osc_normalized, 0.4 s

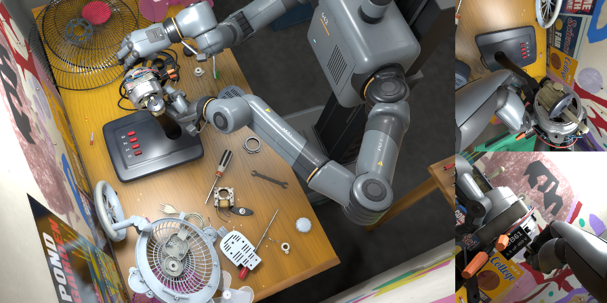R 675 -90 391, 64 -10 -77, 77 21 61, 0, tips 15 44 122, 24 50 124, 6 49 121, -14 43 56. L 615 2 374, 53 -84 10, -14 3 99, 0, tips 17 -37 108, 25 -54 110, 6 -44 74, -13 -40 67. Base. Camera 675 587 1384, -16 -35 -93, -94 33 4

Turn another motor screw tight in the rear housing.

[0.000, 0.000, 0.000, 0.000, 0.000, 0.000, 1.00, 0.000, 0.000, 0.000, 0.000, 0.000, 0.000, 0.000, 0.000, 0.000, 0.000, 0.000, 0.000, 0.005, 0.002, -0.004, 0.024, -0.138, -0.001, 1.00, 0.019, -0.087, -0.057, -0.002, 0.080, -0.065, 0.000, 0.000, -0.014, 0.000, 0.000, -0.019, 0.000, 0.000, 0.000]
